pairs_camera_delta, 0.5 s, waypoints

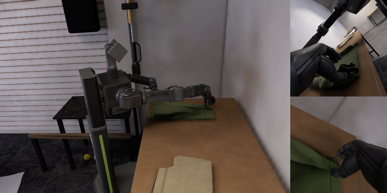R 481 67 1720, 8 90 43, 65 -38 66, 38, tips 13 15 105, 18 65 105, 3 65 105, -11 65 102, -23 67 91. L 84 26 1875, 16 97 -18, -8 20 98, 38, tips 13 -14 104, 18 -65 105, 3 -64 105, -10 -65 102, -23 -67 92. Base. Camera 888, -8 -90 -43

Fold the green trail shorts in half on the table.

R: position x=-30 y=-85 z=-59 rotation rx=-0.1 ry=+0.5 rz=+0.3 grip=+3 thumb thumb_x=+0 thumb_y=-2 thumb_z=+0 index index_x=+0 index_y=+2 index_z=+0 middle middle_x=+0 middle_y=+2 middle_z=+0 ring ring_x=+0 ring_y=+2 ring_z=+0 little little_x=+0 little_y=+2 little_z=+0 | L: position x=+4 y=-90 z=-27 rotation rx=+12.0 ry=-7.5 rz=+0.2 grip=+3 thumb thumb_x=+0 thumb_y=+2 thumb_z=+0 index index_x=+0 index_y=-2 index_z=+0 middle middle_x=+0 middle_y=-2 middle_z=+0 ring ring_x=+0 ring_y=-2 ring_z=+0 little little_x=+0 little_y=-2 little_z=+0
